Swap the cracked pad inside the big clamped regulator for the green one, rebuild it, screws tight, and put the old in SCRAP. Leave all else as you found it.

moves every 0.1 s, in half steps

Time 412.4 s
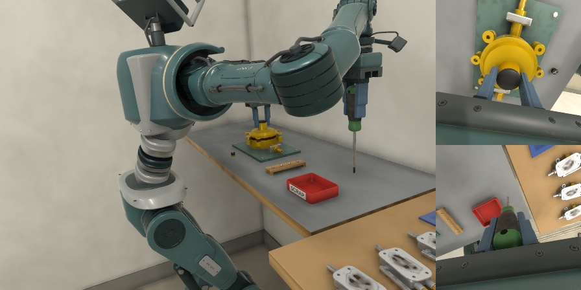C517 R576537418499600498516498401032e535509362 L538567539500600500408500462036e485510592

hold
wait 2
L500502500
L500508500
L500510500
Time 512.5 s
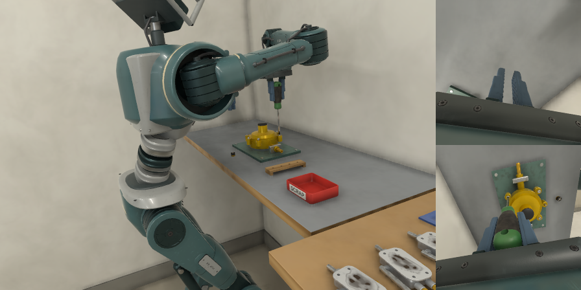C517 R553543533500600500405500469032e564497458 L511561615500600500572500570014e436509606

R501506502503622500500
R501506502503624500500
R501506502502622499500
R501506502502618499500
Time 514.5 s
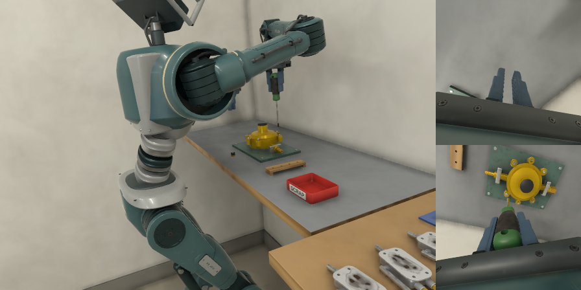C517 R552535534501600501419500559032e562492459 L511561615500600500572500570014e436509606

R494488515500404500500
R495492517498404501500
R492494519498404501500
R490494520500404500500
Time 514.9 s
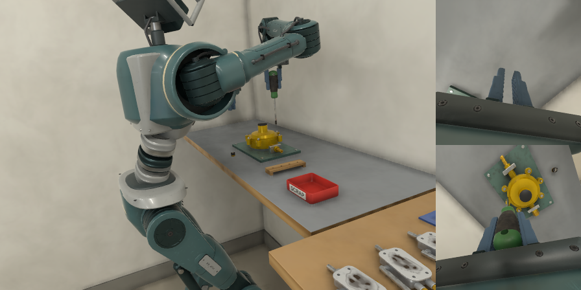C517 R551533538500600501400500490032e560492463 L511561615500600500572500570014e436509606

R490496520501402502500
R492496522501402502500
R491498525500404500500
R491498525500404500500
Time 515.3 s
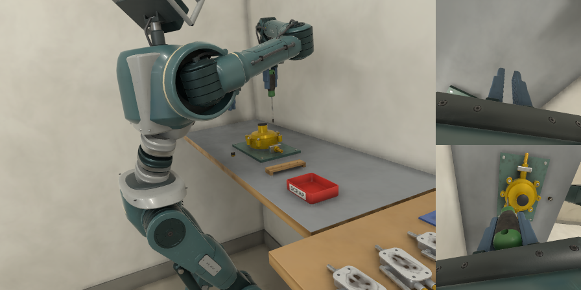C517 R549532543499600501432500427032e558493468 L511561615500600500572500570014e436509606

R490500523500402500500
R490502523500402500500
R490502523500402500500
R492504522500402500500
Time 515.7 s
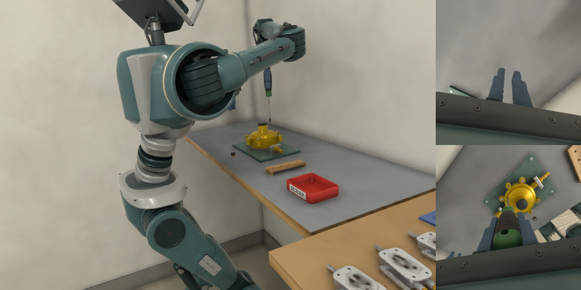C517 R547533548499600500498500400032e554494474 L511561615500600500572500570014e436509606

R492506522500402500500
R493506521500404500500e482492519
R494506518500404500500e482484516
R494508515500404500500
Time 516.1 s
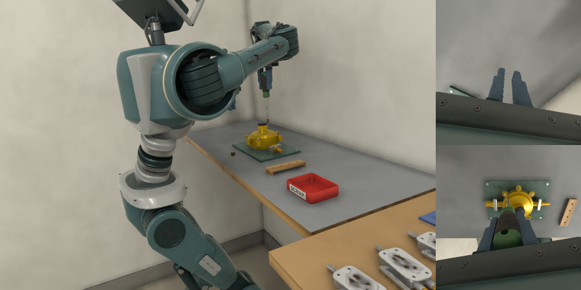C517 R545534552499600499565499424032e550493478 L511561615500600500572500570014e436509606

R496512514500408500500
R496516511500428500500
R498518507500452500500
R500512503500474500500
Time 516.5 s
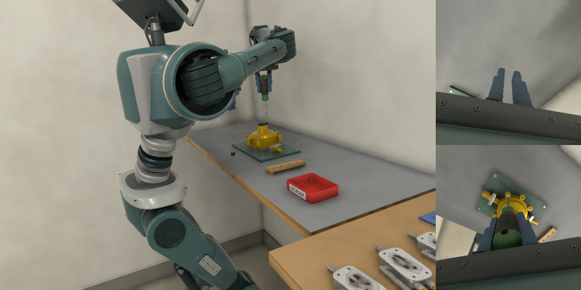C517 R544538554500600499593500462032e549495480 L511561615500600500572500570014e436509606

hold
hold
R499510498
R499520498
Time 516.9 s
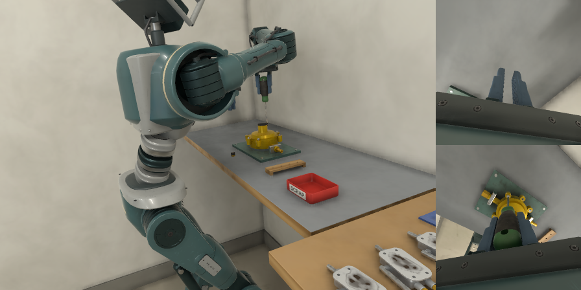C517 R544539554500600499593499464032e549496480 L511561615500600500572500570014e436509606

R500524500
R500520500
R500512500
hold
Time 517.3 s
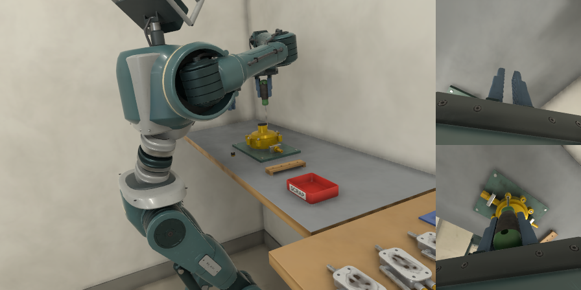C517 R544542554500600499593499463032e550497480 L511561615500600500572500570014e436509606

hold
R501508502500550500500
R500508500500600500500
R500508500500618500500
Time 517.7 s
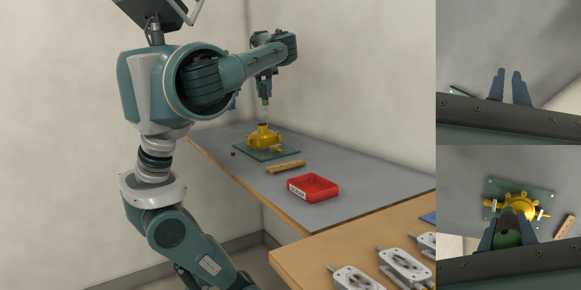C517 R544542554500600499567499426032e549497480 L511561615500600500572500570014e436510606

R500506500500620500500
R500506500500622500500
R500506500500622500500
R500506500500622500500
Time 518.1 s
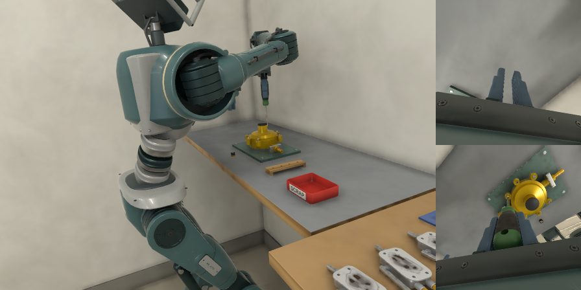C517 R544542554499600500495499400032e550496480 L511561615500600500572500570014e436510606

R498506501500622500500
R500506503500620500500
R500506503500620500500
R498506501500620500500
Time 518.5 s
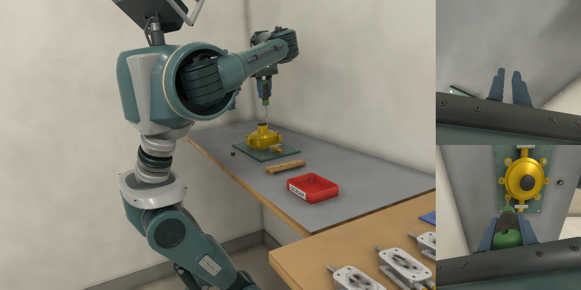C517 R544542554499600500412499452032e550495479 L511561615500600500572500570014e436509606

R498506501502622499500
R498506501502620499500
R501506502502620499500
R501506502502622499500
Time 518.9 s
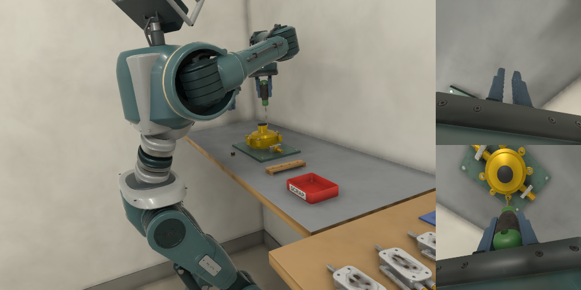C517 R544542554500600501404500527032e550494479 L511561615500600500572500570014e436509606

R501506502502624499500
R501506502502622499500
R501506502502622499500
R501506502502620499500
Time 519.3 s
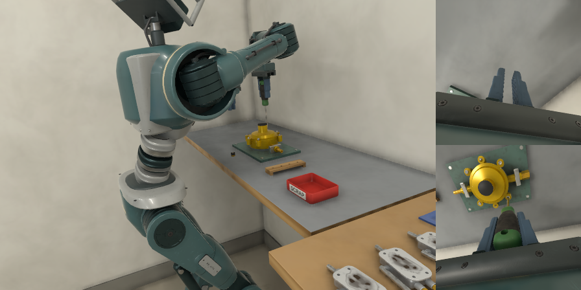C517 R544542554501600500473500596032e549492479 L511561615500600500572500570014e436509606

R501506502502620499500
R501506502500622497500
R501504502500614497500
R501498502500572497500
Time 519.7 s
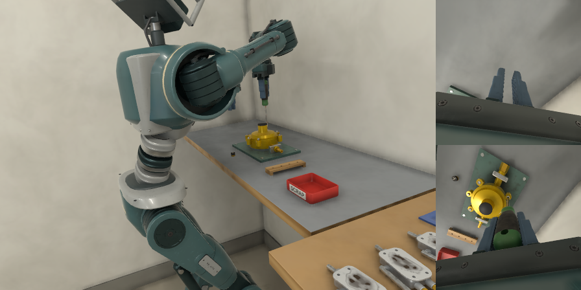C517 R544542554501600499552500585032e548490479 L511561615500600500572500570014e436510606

R501490502500518500500
R501490502500458500500
R500494500502410499500
R500498500500390500500
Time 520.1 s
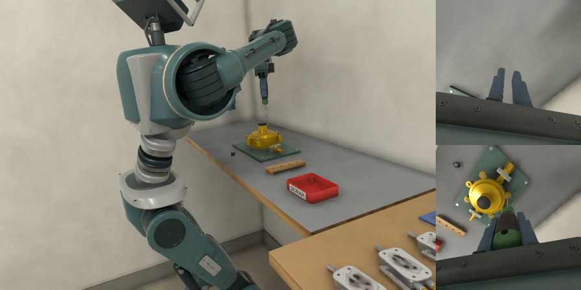C517 R544541554502600500515499599032e548490479 L511561615500600500572500570014e436510606

R500500500498386501500
R498500501498386501500
R498500501501386502500
R500500500501386502500
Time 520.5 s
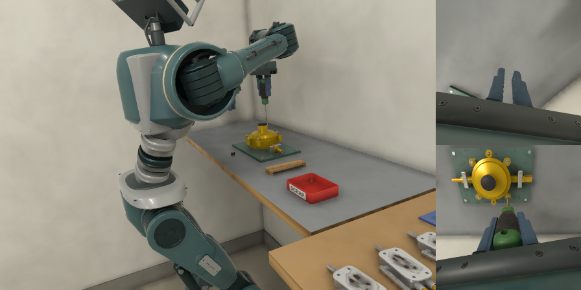C517 R544541554500600501435499576032e549492479 L511561615500600500572500570014e436509606

R500500500500386500500
R500500500500386500500
R500500500498386501500
R500498500498386501500
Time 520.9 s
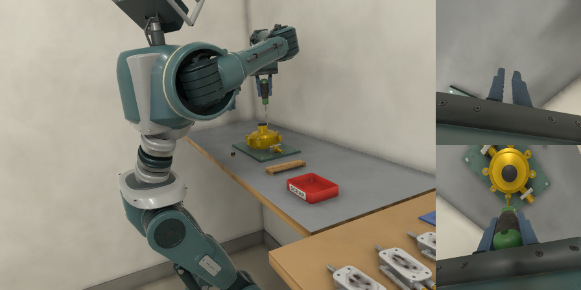C517 R544541554499600501400499501032e550494479 L511561615500600500572500570014e436509606

R500500500500386500500
R499500498501386502500
R499500498500384503500
R500500500498386501500
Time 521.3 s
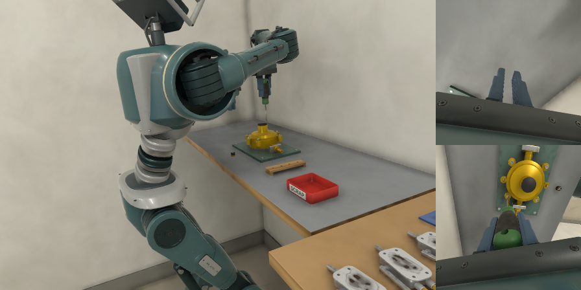C517 R544541554498600500434499425032e550495479 L511561615500600500572500570014e436509606

R500500500500386500500
R500500500500386500500
R500500500500386500500
R500500500498384501500
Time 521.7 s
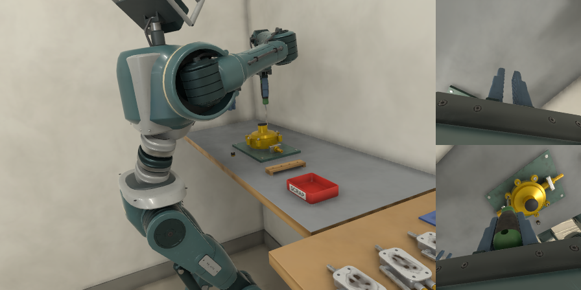C517 R544541554499600499513499401032e549496480 L511561615500600500572500570014e436509606

R500498500498386501500
R500498500500386500500
R500500500500394500500
R500508500498432501500
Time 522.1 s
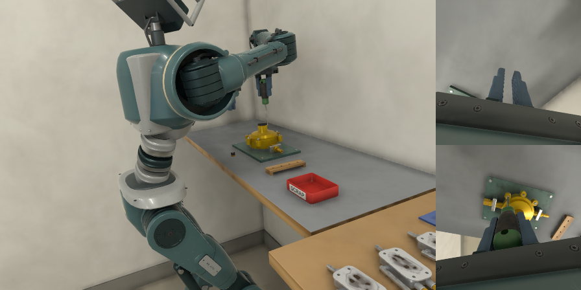C517 R544541554500600498580499440032e549497480 L511561615500600500572500570014e436509606

R500514500
R500510500500496500500
hold
hold
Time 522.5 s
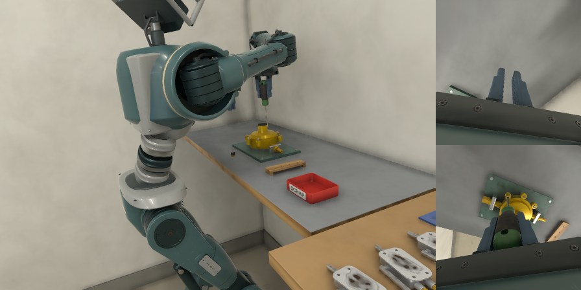C517 R544542554500600498583499444032e549498481 L511561615500600500572500570014e436509606

R502506499500548500500
R502506499500596500500
R500506500500616500500
R500506500500618500500
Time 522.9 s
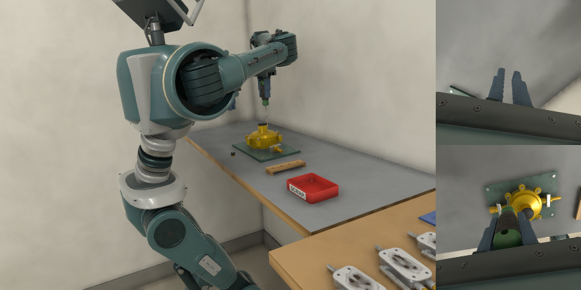C517 R544542554499600499531499405032e549497480 L511561615500600500572500570014e436509606

R500506500500618500500
R500506500500618500500
R498506501500616500500
R498506501500616500500
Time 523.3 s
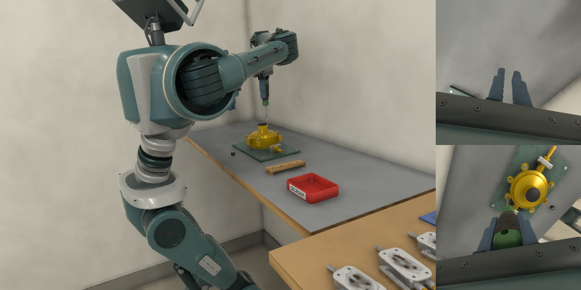C517 R544542554499600500448499414032e550497479 L511561615500600500572500570014e436510606

R498506501500618500500
R500506500500616500500
R500506500502616499500
R500506503502618499500
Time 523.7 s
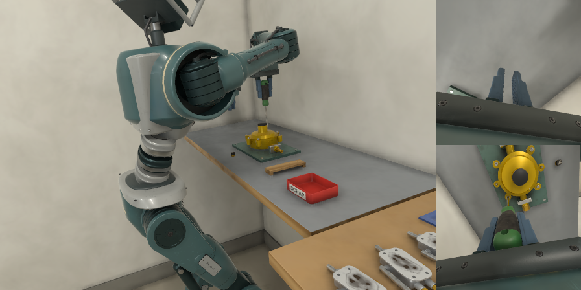C517 R544542554500600501401500483032e550495479 L511561615500600500572500570014e436509606

R500506503500618500500
R501506502502618499500
R501506502502616499500
R501506502502616499500
